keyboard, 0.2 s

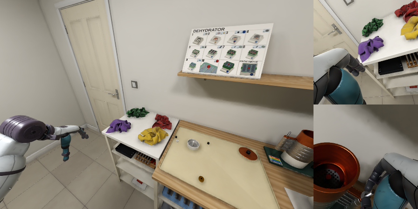R 992 482 397, -3 100 -6, 49 6 87, 5, tips 24 38 133, 27 73 136, 9 55 79. L -443 472 404, 0 100 0, -7 0 -100, 119, tips 21 14 152, 30 -130 154, 6 -130 154. Base. Camera 683, 0 47 88, 100 0 0

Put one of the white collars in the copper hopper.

R> f1 x5
